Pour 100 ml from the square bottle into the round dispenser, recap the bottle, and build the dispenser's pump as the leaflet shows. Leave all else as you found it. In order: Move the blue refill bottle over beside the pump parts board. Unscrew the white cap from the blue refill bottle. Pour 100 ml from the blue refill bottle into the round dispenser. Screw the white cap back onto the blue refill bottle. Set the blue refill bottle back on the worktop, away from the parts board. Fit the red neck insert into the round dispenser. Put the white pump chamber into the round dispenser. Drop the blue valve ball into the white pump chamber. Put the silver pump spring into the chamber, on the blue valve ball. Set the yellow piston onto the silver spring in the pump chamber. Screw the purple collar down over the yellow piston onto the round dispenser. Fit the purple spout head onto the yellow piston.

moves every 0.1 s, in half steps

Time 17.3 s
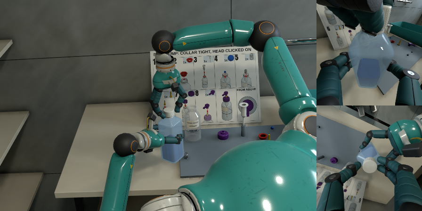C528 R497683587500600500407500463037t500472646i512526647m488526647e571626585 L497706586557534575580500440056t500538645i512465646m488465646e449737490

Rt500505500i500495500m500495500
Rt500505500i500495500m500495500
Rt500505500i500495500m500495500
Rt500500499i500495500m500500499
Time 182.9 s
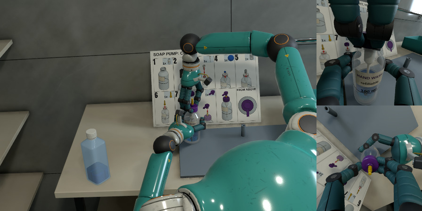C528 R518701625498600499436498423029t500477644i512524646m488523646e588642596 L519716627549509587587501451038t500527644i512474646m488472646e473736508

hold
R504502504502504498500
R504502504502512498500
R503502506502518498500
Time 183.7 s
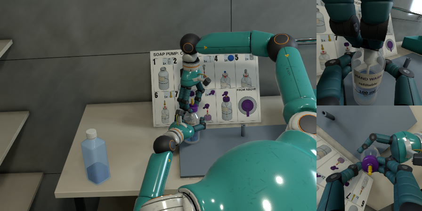C528 R518701625498600499430498428029t500477644i512524646m488523646e587641596 L520717627549509587587501451035t500526644i512475646m488473646e473736508

R505502506502514496500
R505502506502522496500
R505502506502516498500
hold
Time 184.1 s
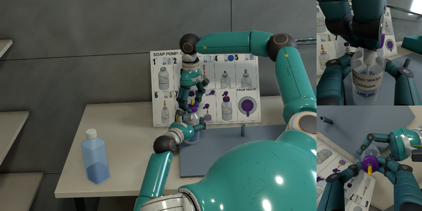C528 R518701625498600499424498435029t500477644i512524646m488523646e587641596 L520717627549509587587501451031t500524644i512477645m488475645e473736508

hold
hold
R500500500500500500500
hold
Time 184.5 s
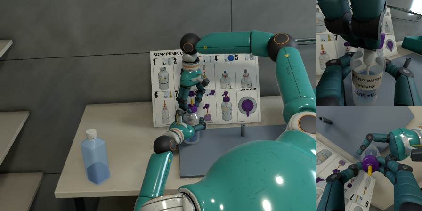C528 R517701625497600498424497435029t500477644i512524646m488523646e588641596 L519717627549509587587501451030t500524644i512478645m488475644e473736508

Lt500484496i500520493m500516496
hold
R500500500500500500500
hold
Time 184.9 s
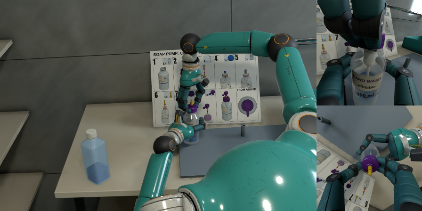C528 R517701624497600498424496435029t500477644i512524646m488523646e588642596 L519717627548509587587501451029t500524644i512479645m488477645e473736508

hold
hold
hold
R500500500500500500500
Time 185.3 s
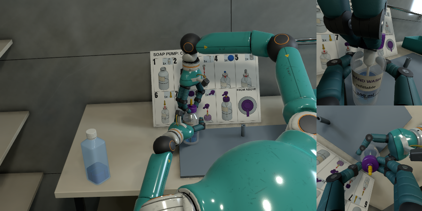C528 R517701624496600497424495435029t500477644i512524646m488523646e588642596 L519717627548509587587501451029t500523644i512479645m488477645e473736508

hold
hold
hold
Rt500517494i500484495m500484495
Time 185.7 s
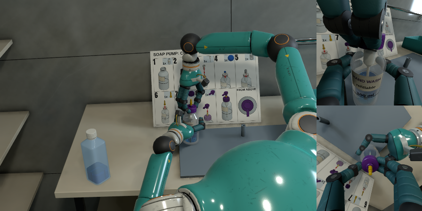C528 R517701624496600497424495435029t500477644i512524646m488523646e588642596 L519717626548509587587501451028t500523644i512479645m488477645e473736507

Rt500503499i500497499m500497499
Rt500499500i500501500m500501500
Rt500498500i500502500m500502500
Rt500497500i500503500m500503500
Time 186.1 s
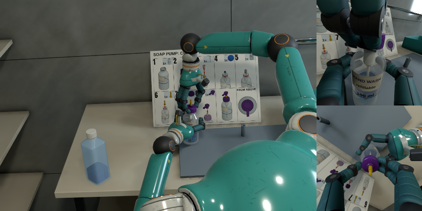C528 R517701624496600497424495435034t500475645i512526646m488526646e588642596 L519717626548509587587501452028t500523644i512479645m488477645e473736507

Rt500494500i500505500m500505500
Rt500494500i500505500m500505500 Lt500483496i500520493m500515496
Ri500505500m500503500
R502502502504494496500
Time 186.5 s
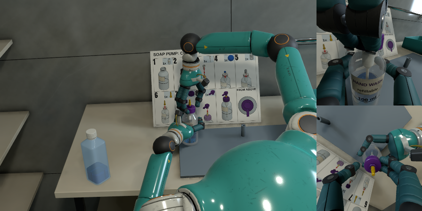C528 R517701624496600497424495435046t500469645i512532646m488533646e588642596 L519716626548509587588501452021t500519643i512482644m488481644e473736507

R507502509508474495500t500498501i500502501
R509502511506446497500
R507502509502418498500m500498500
R505504506500398498500i500497500m500496500 Lt500484495
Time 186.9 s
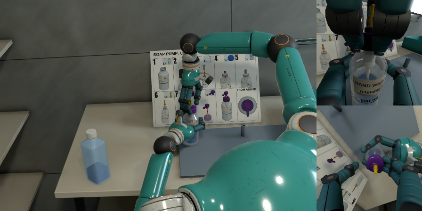C528 R518701625498600500454499411053t500467646i512538647m488536647e588643597 L520717626548509587587501452017t500519644i512486643m488484644e473736507

R506504504502392496500i500494500m500495500
R506506504502392496500i500492499m500494500e504508502 Lt500483494i500512496m500507498
R502504500500390498500 Li500511497m500506499
R504504502502390498500m500494500
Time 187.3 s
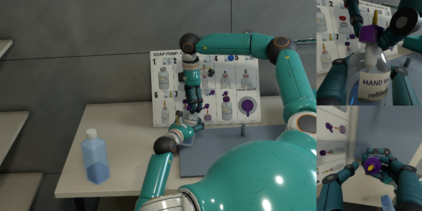C528 R518701626499600500523500403050t500467646i512533647m488535647e588645598 L519717627548509587588501452004t500513643i512492641m488491641e473736507

R502502504502390500500i500499500m500494500 Lt500487496i500512496m500505499
R500500502500390500500m500494500e500506502
R498500500500392500500 Li500511496
R496498498502392500500m500499500 Lt500491497i500508498m500502500
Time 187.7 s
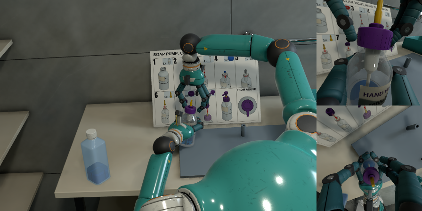C528 R518702626499600500592501460046t500467646i512531646m488529647e588647598 L519717626548509587588501452000t500509642i512498640m488493641e473737507

R498498500502390500500m500502500 Lt500492497i500506499m500506499
R500500500500390500500m500503500
R500500500500392498500e500502500 Lt500491497m500507499
R500500500502392498500 Lt500489496i500507498m500506498
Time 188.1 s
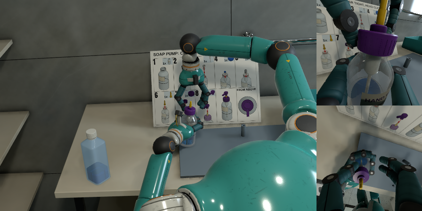C528 R518702626499600500592501540047t500467646i512531646m488531647e588649599 L519716626548509587588501452000t500509643i512498641m488494642e473736507

R498500498500392500500 Lt500487495m500507498
R502502496500392498500 Lt500486494
R504502496500390498500t500503499 Lt500487494i500504498
R508504495500388496500 Li500503499
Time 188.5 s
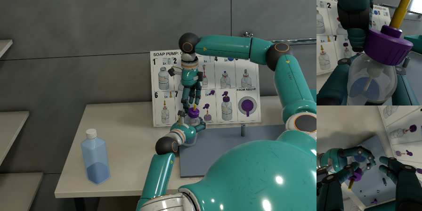C528 R516701627497600501535500594047t500467646i512531646m488531647e587651600 L521717626548509588588503452000t500511643i512501641m488494642e474737507

R512506495501388494500t500502500e506504501 Lt500483492i500503499
R518508498501388494500e508502501
R522508500501388494500t500495501
R524508502501394492500t500490502
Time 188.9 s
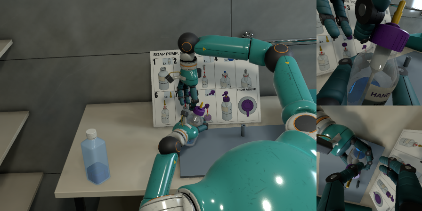C528 R515700626496600500455498589033t500481642i512531646m488531647e587652600 L522717626546510588588505453000t500515644i512503640m488494642e476737507

R524510502503414492500t500483504 Lt500478490
R522512502501440494500t500478505
R522512502500470496500t500472506
Rt500470505
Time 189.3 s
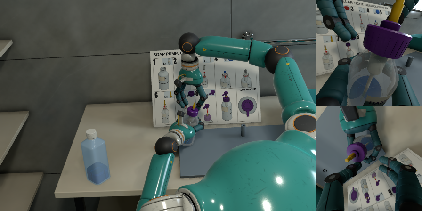C528 R518701626499600500421500561047t500467646i512531646m488531647e588654600 L519717626546509588588504453000t500509642i512501641m488494642e473737507

Rt500496500 Lt500486494i500506497m500509497
Rt500507499
Rt500510499
Rt500502499i500498500m500497500
